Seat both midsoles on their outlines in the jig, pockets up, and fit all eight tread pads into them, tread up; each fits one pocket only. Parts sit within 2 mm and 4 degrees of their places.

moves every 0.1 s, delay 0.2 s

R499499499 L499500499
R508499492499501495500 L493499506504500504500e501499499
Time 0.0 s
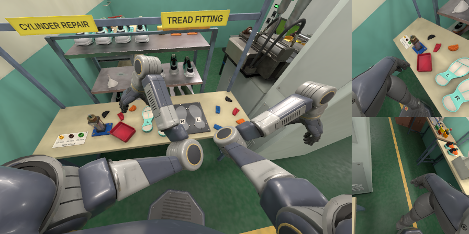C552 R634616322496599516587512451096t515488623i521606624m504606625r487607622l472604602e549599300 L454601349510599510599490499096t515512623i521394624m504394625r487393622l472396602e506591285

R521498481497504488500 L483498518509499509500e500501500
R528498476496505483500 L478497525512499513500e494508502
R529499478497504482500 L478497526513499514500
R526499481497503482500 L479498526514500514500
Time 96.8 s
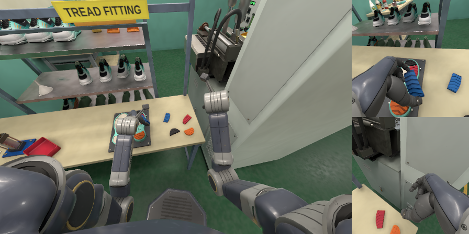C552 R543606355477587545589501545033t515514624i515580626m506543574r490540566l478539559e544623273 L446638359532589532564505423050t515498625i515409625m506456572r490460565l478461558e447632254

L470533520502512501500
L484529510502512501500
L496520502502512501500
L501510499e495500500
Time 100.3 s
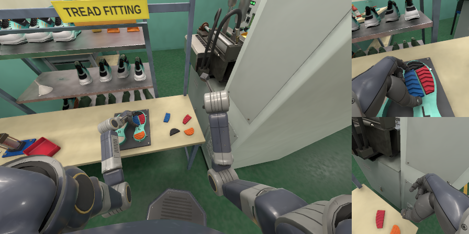C552 R543606355477587545589501545033t515514624i515580626m506543574r490540566l478539559e544623273 L432656369538589525539509408050t515498625i515409625m506456572r490460565l478461558e444632259

Lt500504500i500496500
Li500495500
Lt500501500i500497500m500500501r500500501l500500501
Li500499500m500500502
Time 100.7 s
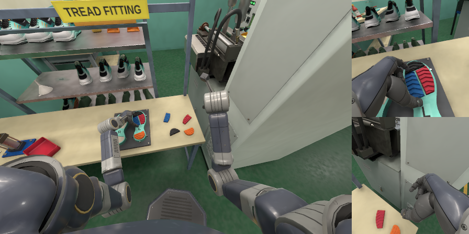C552 R543606355477587545589501545033t515514624i515580626m506543574r490540566l478539559e544623273 L432656369538589525539509408057t516502625i515404625m506456572r490460565l478461558e444632259

Li500501501
Ll501500501
L500494499i500501500
L500484499
L500483499
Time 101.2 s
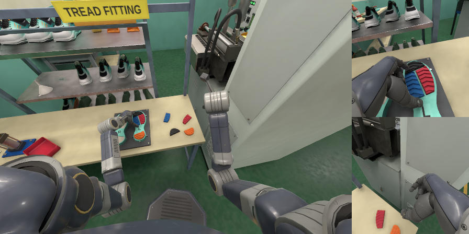C552 R543606355477587545589501545033t515514624i515580626m506543574r490540566l478539559e544623273 L432656369538589525539509408057t515502625i515404626m506456574r490460566l479461559e444632259

L501491499
hold
hold
L522492494499499499500t500497500i500505500
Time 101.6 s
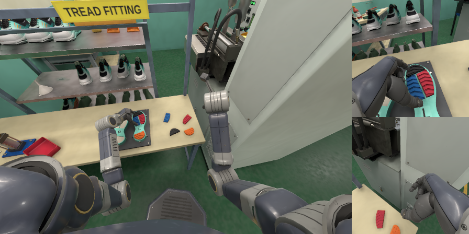C552 R543606355477587545589501545033t515514624i515580626m506543574r490540566l478539559e544623273 L432651369538589525539509409057t515502625i515404625m506456574r490460566l479461559e443632260

L543486490t500489500i500513500
L553490487499498499500t499489500i500513500
L554496487498498498500t499490500i500506500
L554501487498498498500t500497500i500505500
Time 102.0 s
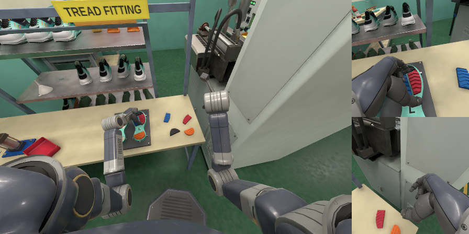C552 R543606355477587544589501545033t515514624i515580626m506543574r490540566l478539559e544623273 L444648366539589525541508409046t515495625i515413625m506456574r490460566l479461559e445632257

L553504487499498499500t500497500
L553507487499498499500t500497500
L553508488499498498500
L552512488499498498500t500501500i500501500
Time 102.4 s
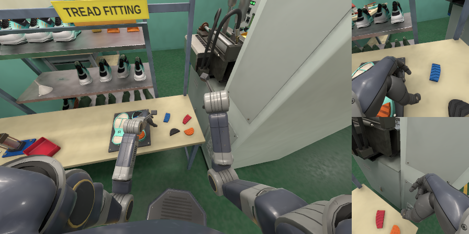C552 R543606355477587545589501545033t515514624i515580626m506543574r490540566l478539559e544623273 L470649360540589524544504410035t515488625i515420625m506456574r490460566l479461559e447632251

L550515488499498498500t500496500i500507500m500500499l500500499
L540517490499498498500t500498500i500501500m500500501l500501500
L528516493499498498500t500495500i500503500m499500500l500501500
L515510496499499499500t500500499i500496500m500500501l500500501
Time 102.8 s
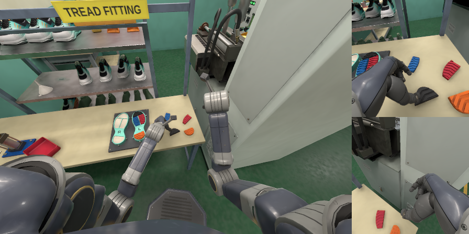C552 R542606355477587545589501545033t515514624i515580626m506543574r490540566l478539559e544623273 L491656355541588524547502412030t515486625i515424625m506456574r490460566l479461559e446632252

Lt500501500i500497500
hold
Lt500501500
hold
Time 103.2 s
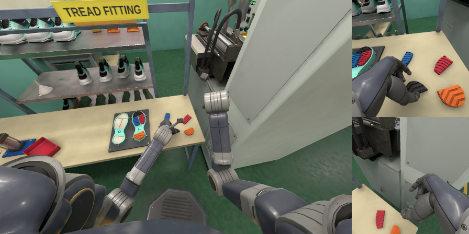C552 R542606355477587545589501545033t515514624i515580626m506543574r490540566l478539559e544623273 L495659354542588523548501412032t515486625i515421625m506457574r490460566l479461560e446632253

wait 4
L500510499
L500519498500501499500
L500519497
L500513498
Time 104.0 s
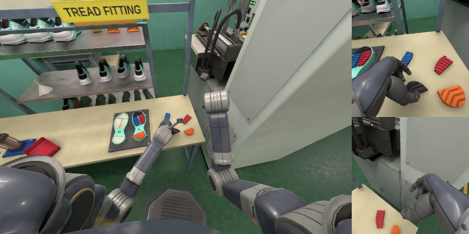C552 R542606355477587545589501545033t515514624i515580626m506543574r490540566l478539559e544623273 L495662354542588523548500412033t515486624i515421625m506457575r490460566l479461560e446632251

L500506499
L500502499
hold
hold
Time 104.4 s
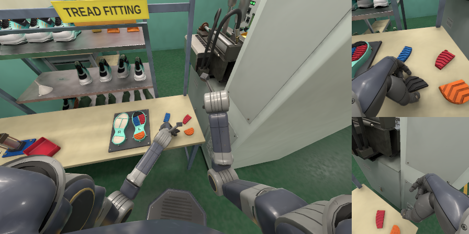C552 R542606355477586545589501545033t515514624i515580626m506543574r490540566l478539559e544623273 L495666354543587523547500412033t515486624i515421625m506457575r490460566l479461560e446632251

L500500500t499495500i500505500
L500499500
L500498499i500505500
Lt500496500i500505500
L500499499t500496500i500505500
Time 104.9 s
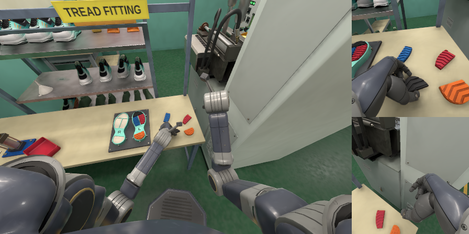C552 R542606355477587544589501545033t515514624i515580626m506543574r490540566l478539559e544623273 L495666354543588523547500412026t515482624i515425625m506457575r490460566l479461560e446632251

Lt500496500i500501500
Lt501500500i500501500m500500499l500500499
Lr500500499
L500498499t500501500m500500498l500500499
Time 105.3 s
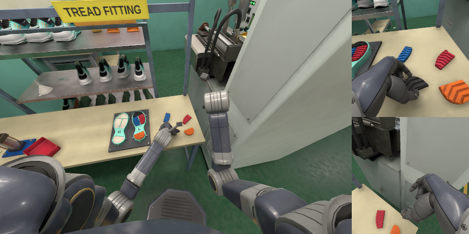C552 R542606355477586545589501545033t515514624i515580626m506543574r490540566l478539559e544623273 L495666354543588523547500412024t515480625i515427626m507456574r490460566l479461560e446632251

L500489499t499498500i500503500
L498478500t500498500l500500499
L489466503500503500500t500497500
L477459507500506500500
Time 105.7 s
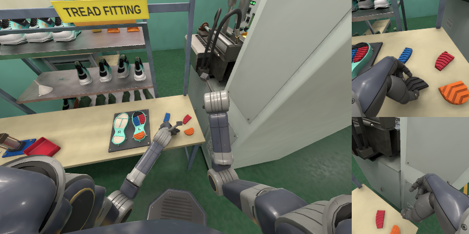C552 R542606355477587545589501545033t515514624i515580626m506543574r490540566l478539559e544623273 L495663354543588523547500412024t515481625i515428626m507456573r490460565l478461559e446632251

L467462510500508500500i500502499
L459469512500508500500
L455476514500508500500
L453481515500508501500
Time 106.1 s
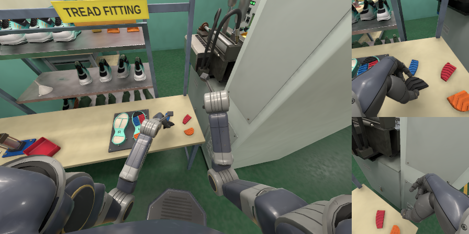C552 R542606355477586545589501545033t515514624i515580626m506543574r490540566l478539559e544623273 L484647358545588519539500408023t515480625i515428625m507457572r490460565l478461558e446632254

L451486515500508501500
L450490515500507500500e487496523
L450493515500507500500
L449495515500508500500
